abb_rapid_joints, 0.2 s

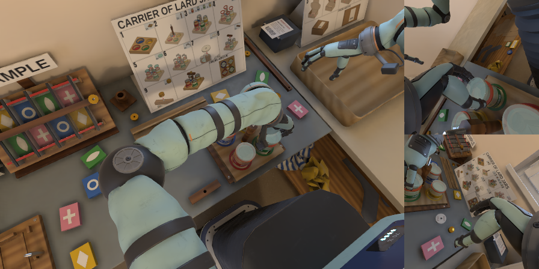R joints 18 56 6 123 102 -103 32, 423 -304 211, 0 0 -100, 82 57 0, 68, tips 13 -1 104, 18 79 106, 3 80 105. L joints 83 23 -83 95 109 -52 -15, 348 -121 116, 1 -1 -100, 32 95 0, 52, tips 13 -6 105, 18 -70 105, 3 -71 106. Torso joints 281. Base. Camera 255 210 656, 33 -25 -91, -51 -86 6
T_ROB_R: MoveAbsJ [18.1,56.0,5.6,122.8,102.3,-103.2,31.6], vmax, fine, tool0;
T_ROB_R: g_MoveTo 68.1;
T_ROB_R: Set_thumb [12.8,-1.1,104.4];
T_ROB_R: Set_index [18.0,79.4,105.5];
T_ROB_R: Set_middle [3.5,79.8,105.3];
T_ROB_L: MoveAbsJ [82.7,23.0,-83.5,94.5,108.8,-52.0,-14.7], vmax, fine, tool0;
T_ROB_L: g_MoveTo 52.0;
T_ROB_L: Set_thumb [12.5,-6.0,104.5];
T_ROB_L: Set_index [17.7,-70.3,105.4];
T_ROB_L: Set_middle [3.1,-70.9,105.5];
Set_torso [280.6];
Set_base [0.0,0.0,0.0];

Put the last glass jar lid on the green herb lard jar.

T_ROB_R: g_MoveTo 68.4;
T_ROB_R: Set_thumb [12.8,-0.5,104.4];
T_ROB_R: Set_index [18.0,79.3,105.5];
T_ROB_R: Set_middle [3.5,79.6,105.2];
T_ROB_L: MoveAbsJ [82.6,23.3,-83.5,94.9,108.6,-51.9,-14.7], vmax, fine, tool0;
T_ROB_L: g_MoveTo 37.0;
T_ROB_L: Set_thumb [12.5,-14.0,104.5];
T_ROB_L: Set_index [16.7,-66.3,105.4];
T_ROB_L: Set_middle [4.1,-65.9,104.5];
